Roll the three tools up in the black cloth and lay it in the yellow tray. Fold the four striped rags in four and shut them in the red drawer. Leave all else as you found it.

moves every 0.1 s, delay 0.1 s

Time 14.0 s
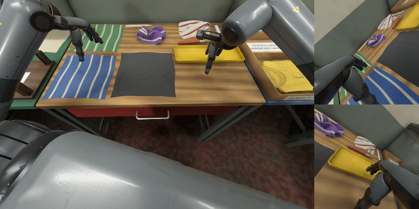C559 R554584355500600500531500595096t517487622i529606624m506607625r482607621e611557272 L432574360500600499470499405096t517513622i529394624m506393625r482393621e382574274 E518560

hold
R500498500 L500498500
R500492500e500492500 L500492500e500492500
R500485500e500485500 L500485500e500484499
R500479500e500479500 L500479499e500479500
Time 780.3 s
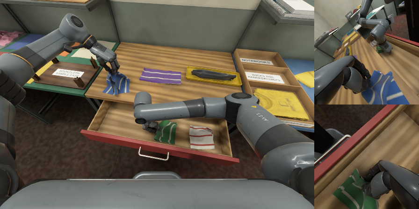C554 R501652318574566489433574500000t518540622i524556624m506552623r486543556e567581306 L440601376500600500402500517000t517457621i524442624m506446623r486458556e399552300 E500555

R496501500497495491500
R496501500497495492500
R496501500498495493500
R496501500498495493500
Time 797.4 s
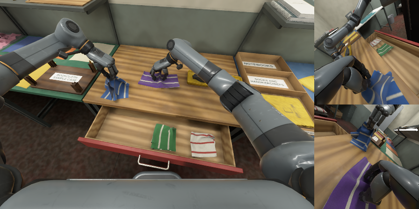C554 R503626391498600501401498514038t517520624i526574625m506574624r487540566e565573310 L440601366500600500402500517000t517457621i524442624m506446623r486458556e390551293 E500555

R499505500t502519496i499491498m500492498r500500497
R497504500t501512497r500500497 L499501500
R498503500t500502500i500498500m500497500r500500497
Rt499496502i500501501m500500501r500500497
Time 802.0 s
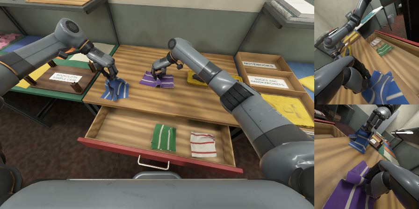C554 R502624391493600501401493514000t518542621i525558624m506556623r486542556e565574309 L439601366500600500402500517000t517457621i524442624m506446623r486458556e390551292 E500555

R500490500
R500490499
R500490499
R501490500500500499500
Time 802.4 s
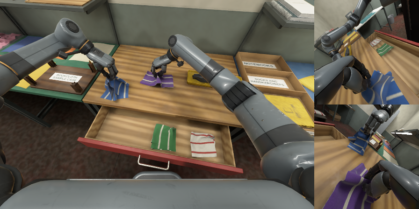C554 R502620390494600501401494514000t518542621i525558624m506556623r486542556e566573310 L439601366500600500402500517000t517457621i524442624m506446623r486458556e390551292 E500555

R501491500
R500493499
R500496499
R500498500
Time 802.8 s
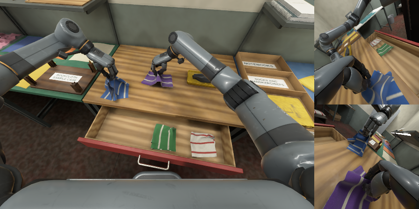C554 R502616390495600501401495514000t518542621i525558624m506556623r486542556e567571310 L439601366500600500402500517000t517457621i524442624m506446623r486458556e390551292 E500555

hold
hold
R500498499
R500496499
R500494499500500499500
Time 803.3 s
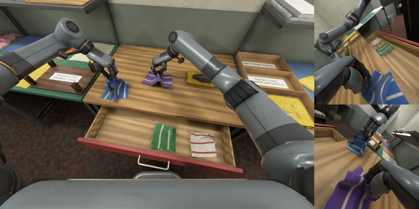C554 R502616390495600501401495514000t518542621i525558624m506556623r486542556e567571310 L439601366500600500402500517000t517457621i524442624m506446623r486458556e390551292 E500555

R500492499
R500491499500500499500i499491497
R500490499500500499500
R500490499
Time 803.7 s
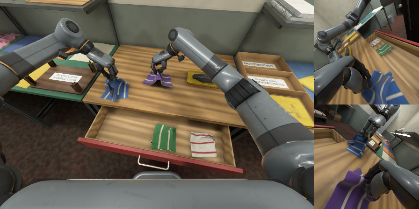C554 R502613390496600501401496514000t518542621i525558624m506556623r486542556e568570310 L439601366500600500402500517000t517457621i524442624m506446623r486458556e390551292 E500555

R500490499500500499500
R500492499
R500495499
hold
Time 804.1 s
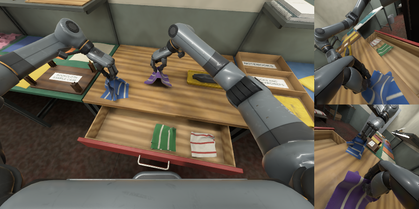C554 R502609390497600501401497514000t518542621i524558624m506556623r486542556e568569311 L439601366500600500402500517000t517457621i524442624m506446623r486458556e390551292 E500555

hold
R500500500
hold
R500499500
R500497500
R500494499500500499500
